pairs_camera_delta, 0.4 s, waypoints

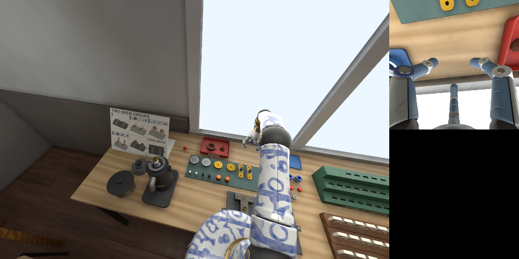R 379 103 952, 1 70 72, -63 -55 54, 71, tips 0 -43 147, 38 22 147, -38 22 147. Base. Camera 846, 0 -70 -72

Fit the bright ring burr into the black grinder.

position x=+0 y=+0 z=+0 rotation rx=+0.0 ry=+0.0 rz=+0.0 grip=+1 thumb thumb_x=+0 thumb_y=+0 thumb_z=+0 index index_x=+1 index_y=+0 index_z=+0 middle middle_x=+0 middle_y=+0 middle_z=+0 | base forward=+4 left=-104 turn_left=+0.1
